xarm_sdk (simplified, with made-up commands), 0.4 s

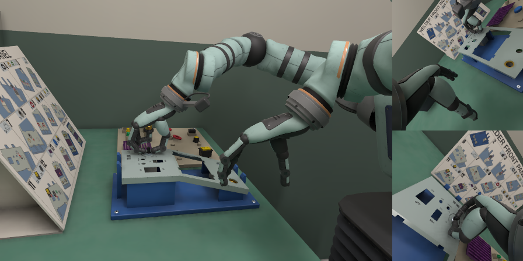R 671 -127 61, 0 1 -100, 100 5 0, 4, tips 15 27 90, 15 49 92, 6 37 54. L 503 57 97, 4 0 -100, -100 7 -4, 81, tips 13 10 103, 17 -88 105, 3 -88 105. Base. Camera 661 447 294, -15 -94 -29, -99 13 7
right.set_servo_cartesian([671.5, -127.2, 60.7, 179.8, -0.3, 92.6])
right.set_gripper_position(41)
right.move_thumb(14.6, 26.6, 90.3)
right.move_index(15.2, 48.8, 91.8)
right.move_middle(5.6, 37.4, 53.7)
left.set_servo_cartesian([503.5, 56.9, 96.7, -177.8, 0.1, -94.3])
left.set_gripper_position(850)
left.move_thumb(12.8, 9.6, 103.2)
left.move_index(17.2, -88.1, 104.6)
left.move_middle(3.2, -88.2, 105.0)
base.move(0.0, 0.0, 0.0)

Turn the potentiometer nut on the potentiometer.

right.set_servo_cartesian([671.7, -127.1, 60.0, 179.8, -0.3, 92.6])
right.set_gripper_position(62)
right.move_thumb(14.6, 24.6, 90.4)
right.move_index(15.4, 49.8, 91.9)
right.move_middle(5.7, 37.4, 54.5)
left.set_servo_cartesian([503.7, 57.1, 96.6, -177.8, 0.0, -94.3])
left.move_thumb(12.6, 10.4, 103.1)
left.move_index(17.3, -88.1, 104.6)
left.move_middle(3.3, -88.3, 104.9)
